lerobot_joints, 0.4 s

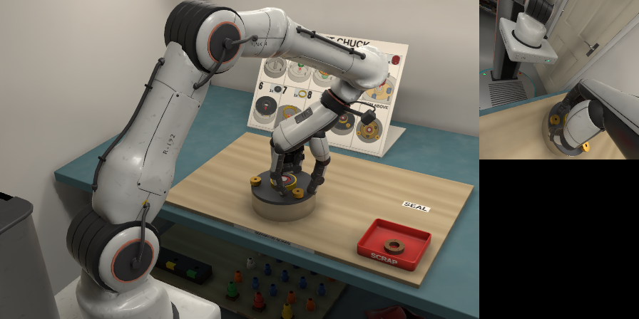R joints 18 30 88 -17 115 172, 524 -87 88, -1 1 -100, -60 80 1, 22, tips 21 37 176, 21 98 178, 9 62 99, -14 58 90, -30 55 81. Torso joints 481. Base. Camera -450 -595 776, 72 49 -49, 53 -85 -6
{"j1.pos": 18.2, "j2.pos": 30.1, "j3.pos": 88.3, "j4.pos": -17.3, "j5.pos": 114.8, "j6.pos": 172.3, "grip.pos": 16, "thumb_x.pos": 21.2, "thumb_y.pos": 37.0, "thumb_z.pos": 176.4, "index_x.pos": 21.2, "index_y.pos": 97.7, "index_z.pos": 178.1, "middle_x.pos": 9.4, "middle_y.pos": 62.2, "middle_z.pos": 99.3, "ring_x.pos": -14.0, "ring_y.pos": 57.9, "ring_z.pos": 90.1, "little_x.pos": -30.2, "little_y.pos": 55.3, "little_z.pos": 80.8, "t1.pos": 481.3, "forward.pos": 0.0, "left.pos": 0.0, "turn_left.pos": 0.0}

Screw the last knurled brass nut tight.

{"j1.pos": 18.2, "j2.pos": 30.0, "j3.pos": 88.2, "j4.pos": -17.4, "j5.pos": 115.0, "j6.pos": 172.3, "grip.pos": 16, "thumb_x.pos": 21.1, "thumb_y.pos": 36.8, "thumb_z.pos": 176.7, "index_x.pos": 21.1, "index_y.pos": 96.9, "index_z.pos": 178.0, "middle_x.pos": 8.7, "middle_y.pos": 61.8, "middle_z.pos": 104.2, "ring_x.pos": -14.1, "ring_y.pos": 56.8, "ring_z.pos": 93.6, "little_x.pos": -30.4, "little_y.pos": 56.1, "little_z.pos": 84.2, "t1.pos": 481.3, "forward.pos": 0.1, "left.pos": 0.0, "turn_left.pos": 0.0}
